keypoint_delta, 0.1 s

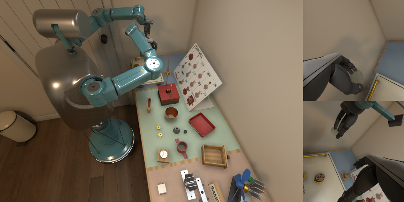R -48 625 890, 0 100 0, 81 0 59, 96, tips 15 -12 123, 21 106 124, 4 106 125. L -55 598 1075, 0 100 0, -24 0 -97, 42, tips 15 -18 125, 22 -74 126, 4 -76 125. Base. Camera 1666, -3 81 59, 100 4 0

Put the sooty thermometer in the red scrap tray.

R495530512505500502496500497t500508501i500492501m500491500 L500500500503500514496500486t501489499i500507499m500504499 B500500500
